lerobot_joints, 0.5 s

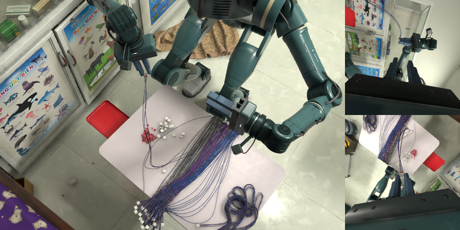R joints 101 10 -72 72 103 -104 24, 474 15 896, -7 19 -98, 68 -71 -19, 11. L joints 39 56 -17 92 147 -78 25, 451 234 911, 1 -100 0, -1 0 100, 26. Torso joints 146. Camera 935 471 1820, -37 -29 -88, -59 81 -2
{"right_j1.pos": 100.7, "right_j2.pos": 10.5, "right_j3.pos": -71.9, "right_j4.pos": 72.3, "right_j5.pos": 103.4, "right_j6.pos": -103.7, "right_j7.pos": 24.0, "right_grip.pos": 10, "left_j1.pos": 38.5, "left_j2.pos": 56.2, "left_j3.pos": -17.2, "left_j4.pos": 91.9, "left_j5.pos": 147.0, "left_j6.pos": -78.4, "left_j7.pos": 24.8, "left_grip.pos": 24, "t1.pos": 146.3}

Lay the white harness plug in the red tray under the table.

{"right_j1.pos": 105.7, "right_j2.pos": 22.0, "right_j3.pos": -86.2, "right_j4.pos": 82.4, "right_j5.pos": 103.4, "right_j6.pos": -100.8, "right_j7.pos": 14.1, "right_grip.pos": 7, "left_j1.pos": 38.6, "left_j2.pos": 56.2, "left_j3.pos": -17.2, "left_j4.pos": 91.9, "left_j5.pos": 147.0, "left_j6.pos": -78.3, "left_j7.pos": 24.9, "left_grip.pos": 24, "t1.pos": 145.8}
